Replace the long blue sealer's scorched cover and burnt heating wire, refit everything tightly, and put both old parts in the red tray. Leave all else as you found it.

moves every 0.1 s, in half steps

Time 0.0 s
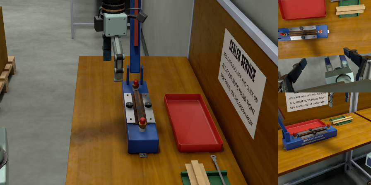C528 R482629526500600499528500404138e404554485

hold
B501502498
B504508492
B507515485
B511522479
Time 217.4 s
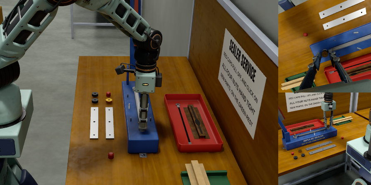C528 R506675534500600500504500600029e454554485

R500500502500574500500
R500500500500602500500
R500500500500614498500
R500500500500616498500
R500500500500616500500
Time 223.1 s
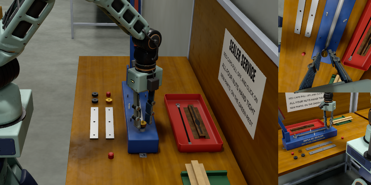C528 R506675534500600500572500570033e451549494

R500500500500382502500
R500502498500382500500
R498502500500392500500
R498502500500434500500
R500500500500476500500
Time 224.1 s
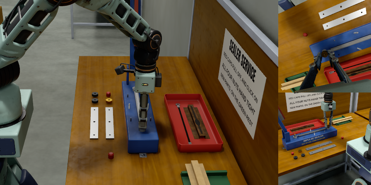C528 R506676534500600500504500600025e454554485

R500500500500574500500
R500500500500602500500
R500500500500614500500
R500500500500616498500
R500500500500616498500
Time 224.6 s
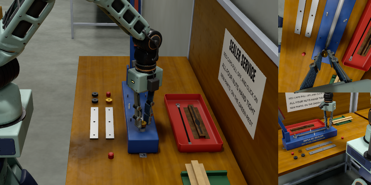C528 R506676534500600500585500553024e451549495

R502500500500616498500
R502500500500618498500
R502500500500618498500
R502500500500618498500
R502500500500616498500
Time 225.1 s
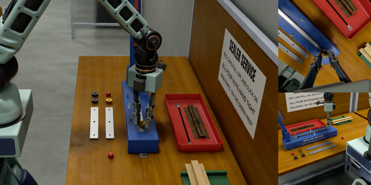C528 R506676534499600500585501448024e449547504

R502500500500618498500
R502500500500616498500
R502500500500616498500
R502500500500618498500
R502500500500618498500
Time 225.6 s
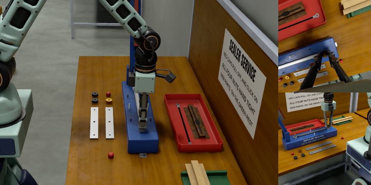C528 R506676534500600500492500400024e446545512

R502500500500616500500
R502500500500616500500
R502500500500616498500
R502500500500616498500
R502500500500616500500e495500518
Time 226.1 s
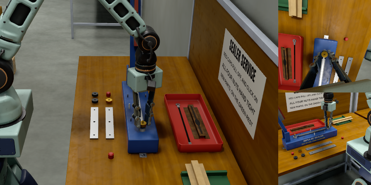C528 R506676534500600500408500462024e444545520

R502500500502616500500
R502500500502618498500
R502500500500618500500
R502500500500616500500
R500500500500618500500
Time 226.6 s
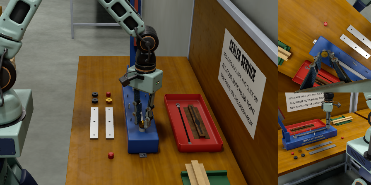C528 R506676534500600500424500565024e443546526

R500500500500610500500
R500500500500568500500
R500500500500524500500
hold
R500500500500500500500
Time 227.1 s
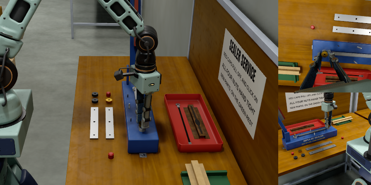C528 R506676534500600500457500590024e442546530

R500500500500496500510
R500500500500480500508
R500498500500460500500
R500498500500426500500
R500500500500398500500
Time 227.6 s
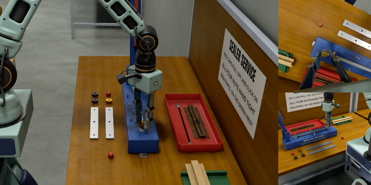C528 R506676534500600500424500565033e442546528

R500500498498386500500
R500500500498384500500
R500500500500384500500
R500500500500382500500
R500500500500382500500
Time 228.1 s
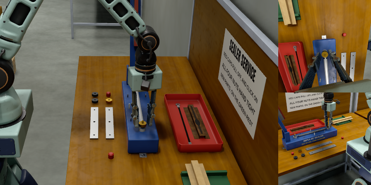C528 R506676534500600500408500462033e444545521

R500500500500384500500
R500500500500384500500
R500500500498382500500
R500500500498384500500e510502467
R500500500500384500500
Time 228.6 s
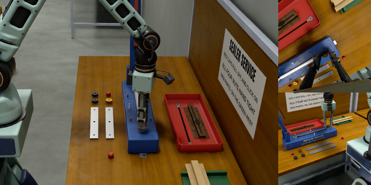C528 R506676534500600500492500400033e446545513

R500500498500384500500
R500500500498382500500
R500500500498384502500
R500500500500384502500
R500502500500382500500
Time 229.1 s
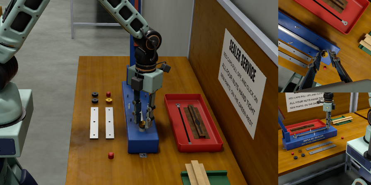C528 R506676534500600500585500448033e448546505

R500502500500382500500
R500500500500384500500
R500500500500384500500
R498500500498384500500
R500500500498384500500
